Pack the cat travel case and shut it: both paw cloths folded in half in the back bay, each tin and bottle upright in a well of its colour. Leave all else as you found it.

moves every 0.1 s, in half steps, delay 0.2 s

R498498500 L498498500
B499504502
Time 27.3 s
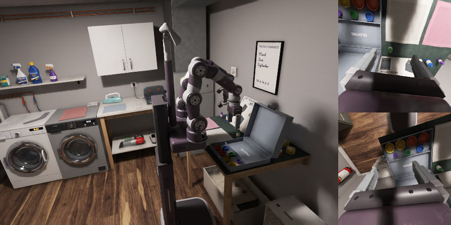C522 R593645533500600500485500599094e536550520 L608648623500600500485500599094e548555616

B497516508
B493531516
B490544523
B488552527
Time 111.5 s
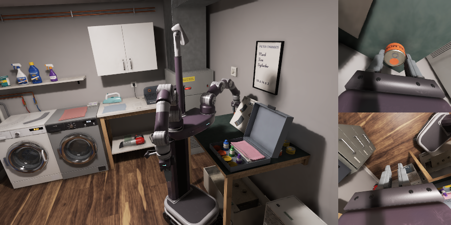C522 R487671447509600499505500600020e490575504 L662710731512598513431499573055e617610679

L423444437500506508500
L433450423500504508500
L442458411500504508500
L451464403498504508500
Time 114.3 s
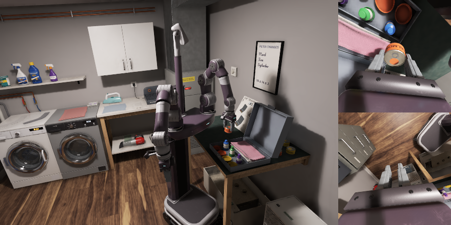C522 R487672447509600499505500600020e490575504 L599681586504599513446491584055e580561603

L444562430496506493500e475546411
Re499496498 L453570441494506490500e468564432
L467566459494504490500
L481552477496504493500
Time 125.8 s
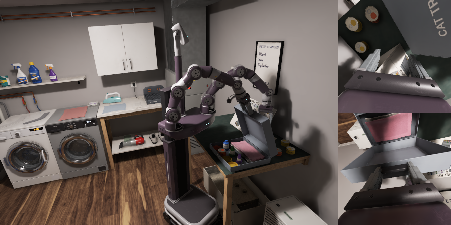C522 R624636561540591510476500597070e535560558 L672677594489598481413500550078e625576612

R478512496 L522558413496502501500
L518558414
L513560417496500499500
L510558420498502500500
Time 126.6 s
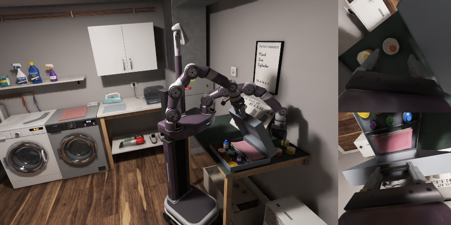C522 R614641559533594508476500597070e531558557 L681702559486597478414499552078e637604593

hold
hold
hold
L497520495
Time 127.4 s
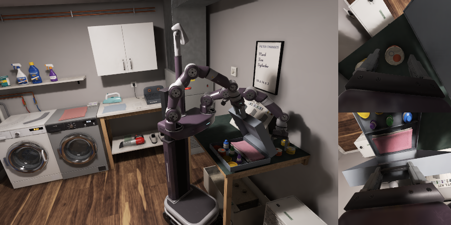C522 R614641559533594508476500597070e531558557 L681710554486597478414500552078e638612590

L498504500
hold
hold
L498498500500500500460
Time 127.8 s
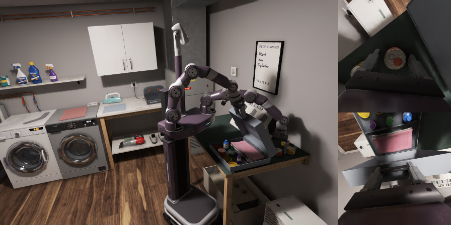C522 R614641559533594508477500597070e531558558 L680715553487597478414500552078e638616589

L498498500500500500460
L498498501500500500460
L498496501500500500490
L498494501500500500490
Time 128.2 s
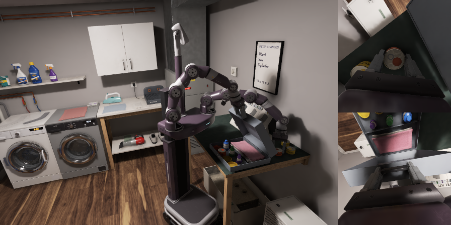C522 R614641559533594507476500597070e531558558 L680715553486597478414500552055e638616589

L497476505500502500490
L494456515
L485438535500504498500
L473430557502506500500
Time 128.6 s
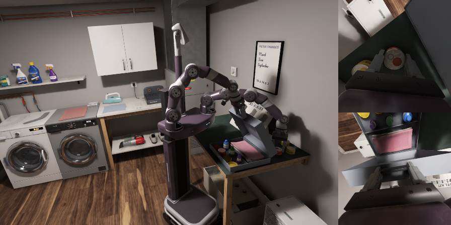C522 R614641559533594508476500597070e531558558 L680714554486597478415500552055e638615589

L466426570502508500500
L462428575502508500500
L455432577502508500500
L451436580501508502500
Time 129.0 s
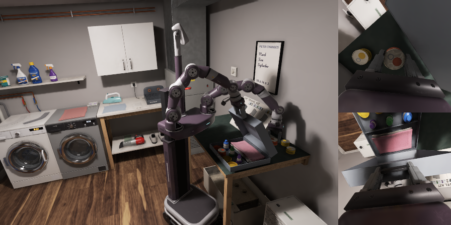C522 R614641559533594508476500597070e532558557 L675698566487597479417501556055e635598596

L450440582501508502500
Re502502500 L451442580501508502500e466432545
L448442582502506500500
L446444581502506500500
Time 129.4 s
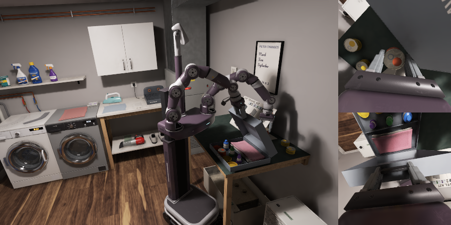C522 R614641559533594508476500597070e532558557 L666685583485597479420501560055e627581606

L444446581501506502500
L447446579501506502500
L452448574501506502500
L456454565501506502500
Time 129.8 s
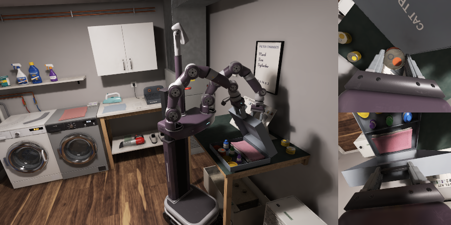C522 R614641559533594508476500597070e532559557 L655673600485597480423501563055e617568615

L471470542
L484486521500502502500
hold
hold
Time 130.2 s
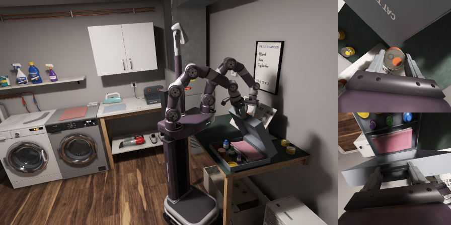C522 R614641559533594508476500597070e532559557 L648666611484597480424500566055e607561622

hold
hold
R499498498
R500498494 B497501500
R502498486 B494503500
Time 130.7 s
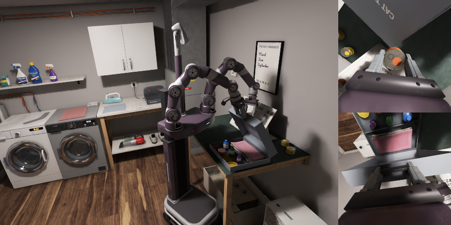C522 R614641559533594508476500597070e532559557 L648666612483596480425500566055e607561622

R503498480 B492504500
R504498478 B490505499
R505500474 B488506499
R503500472 B487506500
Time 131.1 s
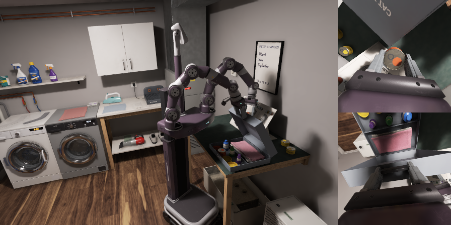C522 R615641559533594508476500597070e532559559 L647666615483596480425500566055e607561625

R505498472500502500500 B487506500
R504498474 B488505500
R503498478 B490505500
R502498482 B492504500
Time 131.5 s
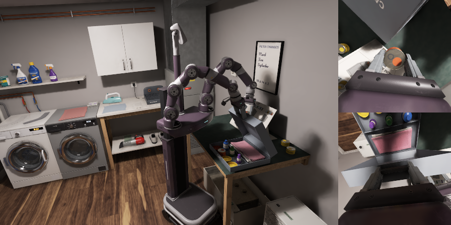C522 R614641559533594508476500597070e532560562 L645666620483596480425500566055e605561630

R501498488 B494503500
hold
hold
hold
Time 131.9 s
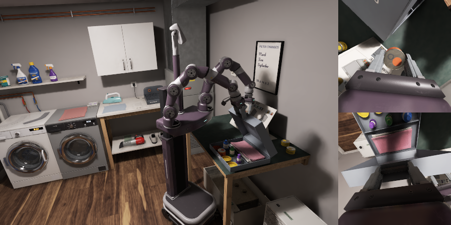C522 R614641559533594508476500597070e532560564 L644666624483596480425500566055e604561634

R498498500500500500500
Re498510500 L487500503e489506501
R503496503500500498500 L455506505500504500500
R515490508501500494500 L422512507502508500500
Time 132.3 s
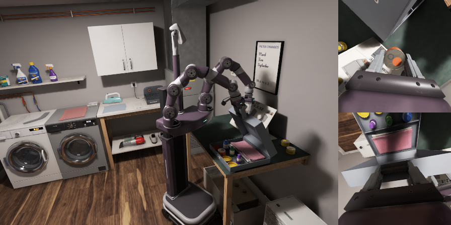C522 R614641559532594508476500597070e532561565 L644666624483596480425500566055e604561634

R538480514503500488500 L403518508502510500500
R557474519504500484500 L395524506501512502500
R567474521504500484500 L396528494503512503500
R569476522504500484500 L400532481503512503500
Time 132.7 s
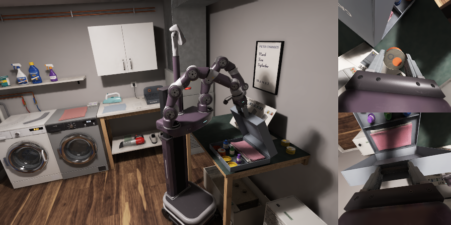C522 R618639559534594508476500597070e533563565 L630669625482597482428500569055e596559634

R569480520504500484500 L406534464501510502500
R563482518504500484500 L414536449500508502500
R544488513503500488500 L421538437500508502500
R525492508504500491500 L427538430500508502500
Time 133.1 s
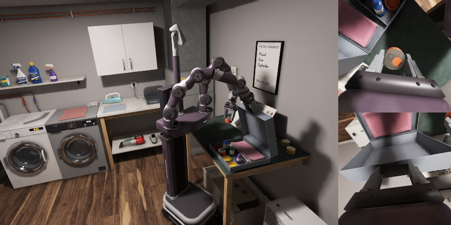C522 R635634564543590510476500597070e541567565 L607677619479597486435497576055e589558632

L430536426498508501500
L432538425498508501500
R498496501 L434540426496510501500
L437542424496510501500
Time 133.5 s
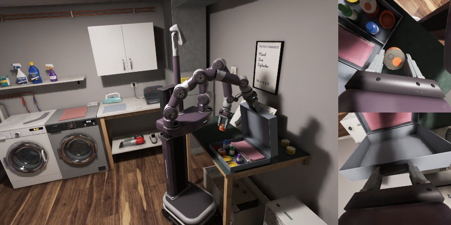C522 R640633565546588511476500597070e545570566 L592686604478597488440495580055e589561622

R498496501500500498500 L441544423494514500500
L449546425494516499500
L468544438494512499500
L485536455494508499500
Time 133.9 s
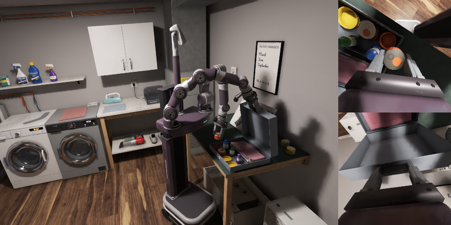C522 R640633565547588511476500597070e545569566 L580696589477597490448497585055e584570608

L495520472494504500500
L499506487
L499500496498500500500
hold
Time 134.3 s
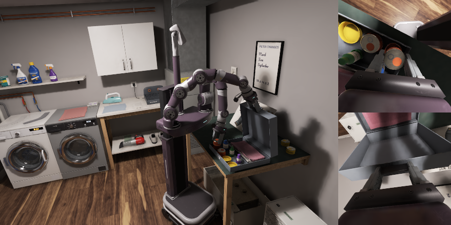C522 R640633565547588511476500597070e545569566 L577703581477597488452499588055e582579601

hold
L493514496
L491532494
L493534494
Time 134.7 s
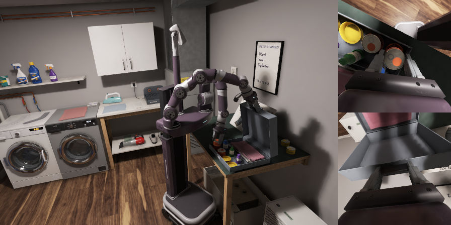C522 R640633565547588511476500597070e545569566 L577703580477597488452500588055e582579602

L494528499
L496526499
L498524500
L500514500
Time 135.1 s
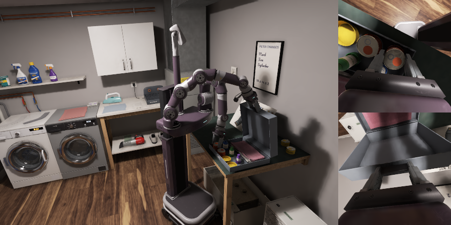C522 R640633565547588511476500597070e545569566 L576710579477597488452499588055e582586599

hold
hold
L500500498500500500510
L500500498500500500506
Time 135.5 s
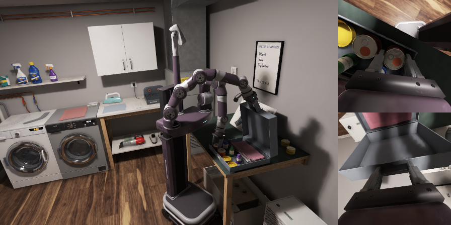C522 R640633565547587511476500597070e545569566 L576713580477597488452500588055e582589599

hold
hold
L496494501
R496498501 L497470503
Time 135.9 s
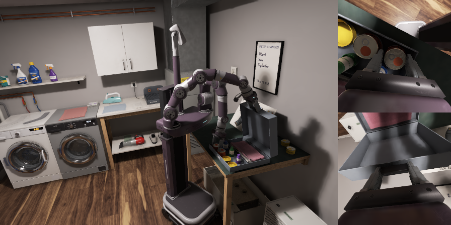C522 R640633565547588511476500597070e545569566 L576714579477597488452499588061e583589599

R496500501 L502444509499500498500
L518436535499504496500
L537440565500506492500
Re500504500 L552448581501508490500e524444553
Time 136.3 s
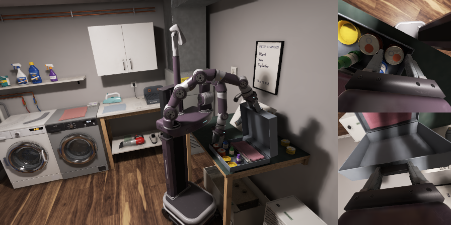C522 R640633565547587511476500597070e545569566 L577706581478597487452501588061e582584601

Re500506500 L556454587501510490500e529448549
Re500506500 L558458587503512488500e528452551
R492502498e500506500 L561460586503512486500e522456553
R467508494499500506500e496506499 L565460585504512484500e518460552
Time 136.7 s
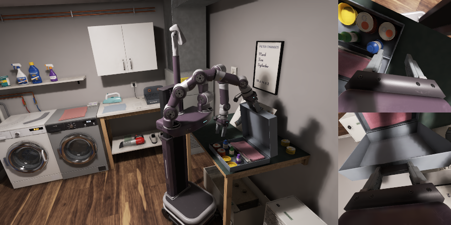C522 R640633565547587511476500597070e544570566 L588695598483598487458505591061e586571613

R437514486497500512500e488504499 L568462581504512483500e512462549
R418524481496500516500 L573462576505514481500e507466545
R412530480498502516500e476488498 L579462572503516480500e502472540
R412534480495502519500 L589464556503516478500e501482529
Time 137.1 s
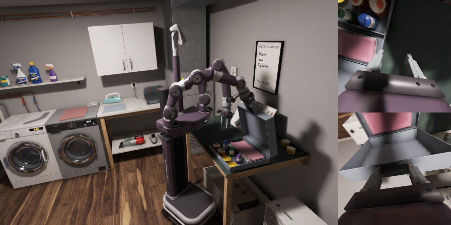C522 R634634564545589511476500597070e540570566 L601687613491599488466508594061e588562625

R414538480495502519500 L598470535506518477500
R418542481496500517500 L606476504506520475500
R422544482498502514500 L609482478504520474500
R436538486 L604490456504518476500
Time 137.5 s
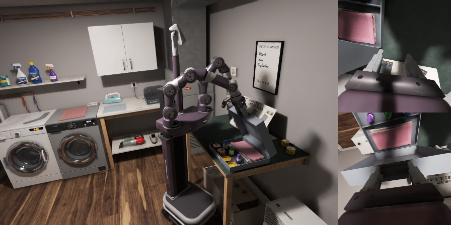C522 R615641559536593509476500597070e530566565 L623679624507599490481511598061e588558632

R454528493498502510500 L596494440504516476500
R470518496 L591496428503516478500
R486510498497500512500 L586500423501516480500
R494506500 L582504422501514482500
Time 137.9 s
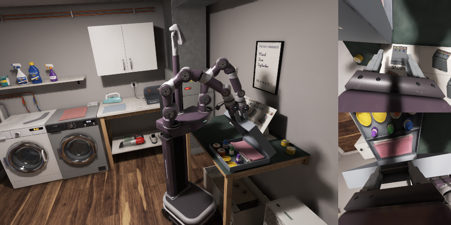C522 R604647556534594508476500597070e523564565 L644678614522597491496510599061e596560628

L580508419501514482500
L581514417500514484500
L578520419502512484500
L575526422502512486500
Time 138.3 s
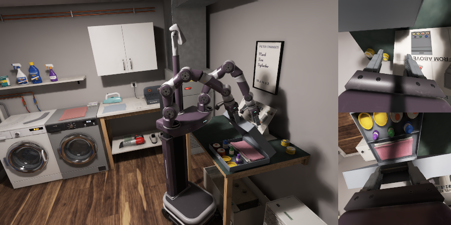C522 R603647556532594507477500597070e523564565 L660679600531594490506509599061e606566618

L575530424502512486500
L576534427502512486500
L576538427501510488500
L574542428501510488500
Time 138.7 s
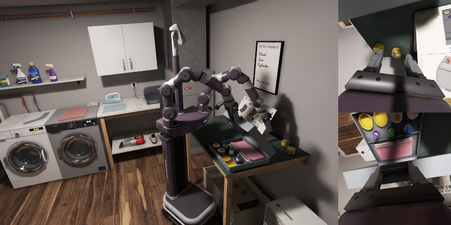C522 R603647556531595507477500597070e523564565 L677685583539591488516506599061e614578609

L571546431501510488500
L566546436501510490500
L560544443502508492500
L546538456501506494500
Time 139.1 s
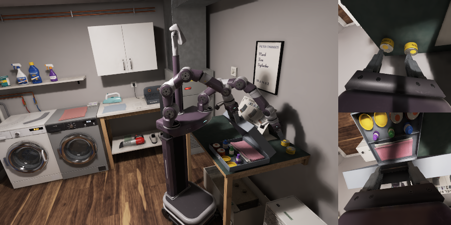C522 R603647556531595507477500597070e523564565 L694696566545588487524502597061e623594600

L533528467500504494500
L519514480
L508504492
hold
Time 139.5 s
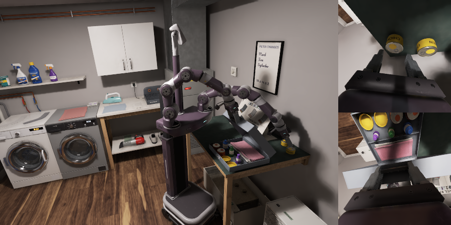C522 R603647556531595507477500597070e523564565 L703704558547587486528500596061e628609594

L500500500
hold
hold
hold
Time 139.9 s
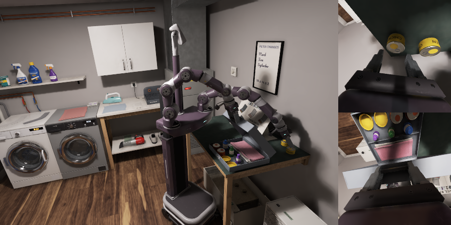C522 R603647556531595507477500597070e523564565 L704704557548587486528500596061e629611594

hold
hold
L500498502
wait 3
L506520500502500500517
L513542499
L513548499
L509540498
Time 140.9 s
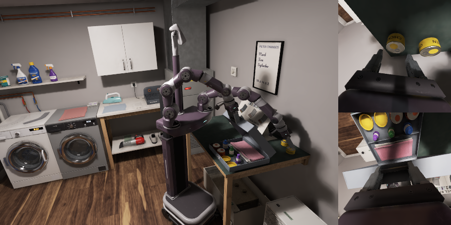C522 R603647556531595507477500597070e523564565 L705706557548587486528500596077e629613594

L505522497
L500506500
hold
hold
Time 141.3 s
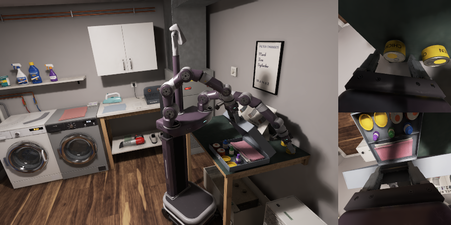C522 R603647556531595507477500597070e523564565 L707714557548587487528500596078e631623593

L498498501498500500460
L498498500498500500460
L500498500500500500460
L500500500500500500490
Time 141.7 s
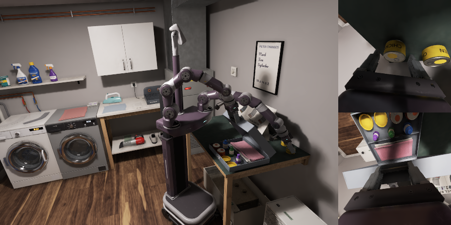C522 R603647556531595507477500597070e523564565 L707714557548587486528500596069e631622593

L498496501500500500490
R500502502 L491476504500502500490
R498500501 L486452507
L479426517501500502500
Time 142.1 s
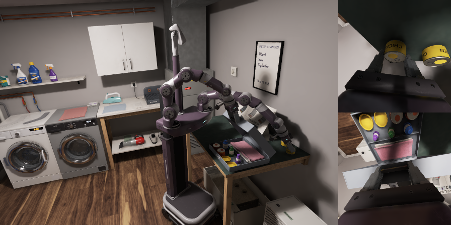C522 R603647556531595507477500597070e523564565 L707714557548587486528500596055e631622593

L471410532504498507500
L468400544508498510500
L468402552507498512500
L469404556509498515500
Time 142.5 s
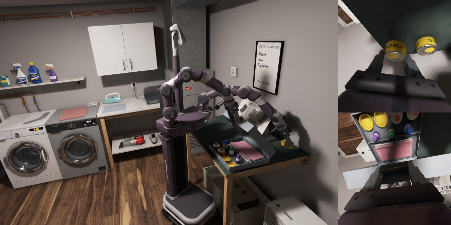C522 R603647556530595507477500597070e523564565 L703701560546588487528500596055e628607595

L469404558508500517500
L468406562508500517500
L465410565508498517500
L459418570510498517500
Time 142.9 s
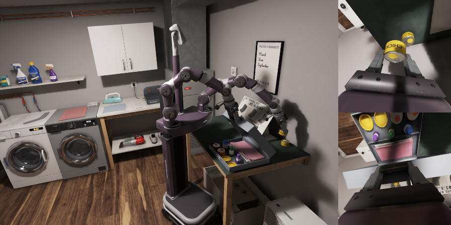C522 R603647556530595507477500597070e523564565 L698683570539592491528497596055e623588603

L452428576510498517500
L442442582510498517500
R500498500 L434458589510498517500
R506494501 L430478589508498517500
